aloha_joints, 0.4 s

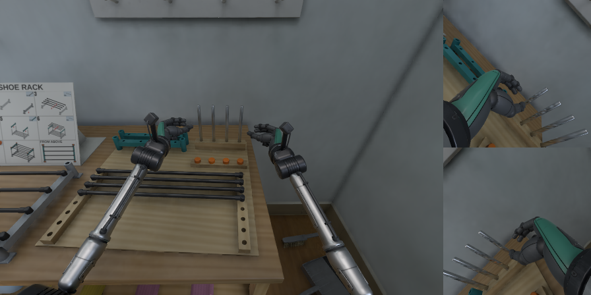R joints 36 8 -15 82 -2 -24 99, 741 -118 119, 69 70 -17, 71 -70 0, 26, tips 15 27 125, 24 67 126, 6 68 126, -10 41 66, -22 39 59. L joints 39 13 -19 83 1 -27 103, 747 128 141, 69 -70 -17, -71 -70 0, 26, tips 15 -27 125, 24 -67 125, 7 -67 125, -10 -40 66, -21 -39 59. Torso joints 209. Base. Head 0 27. Camera 167 0 472, 80 0 -60, 0 -100 0
[0.688, 0.225, -0.323, 1.443, 0.014, -0.467, 1.806, 0.27, 0.015, -0.027, 0.125, 0.024, -0.067, 0.125, 0.007, -0.067, 0.125, -0.010, -0.040, 0.066, -0.021, -0.039, 0.059, 0.632, 0.138, -0.264, 1.427, -0.026, -0.424, 1.729, 0.27, 0.015, 0.027, 0.125, 0.024, 0.067, 0.126, 0.006, 0.068, 0.126, -0.010, 0.041, 0.066, -0.022, 0.039, 0.059, 0.209, 0.000, 0.000, 0.000, 0.001, 0.471]

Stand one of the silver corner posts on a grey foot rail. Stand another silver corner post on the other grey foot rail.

[0.717, 0.189, -0.322, 1.393, -0.015, -0.459, 1.804, 0.26, 0.015, -0.027, 0.125, 0.024, -0.067, 0.126, 0.007, -0.067, 0.125, -0.010, -0.040, 0.065, -0.021, -0.039, 0.059, 0.663, 0.104, -0.261, 1.378, -0.056, -0.416, 1.730, 0.27, 0.015, 0.026, 0.125, 0.024, 0.068, 0.126, 0.006, 0.068, 0.126, -0.010, 0.041, 0.065, -0.021, 0.039, 0.059, 0.209, 0.000, 0.000, 0.000, 0.002, 0.471]
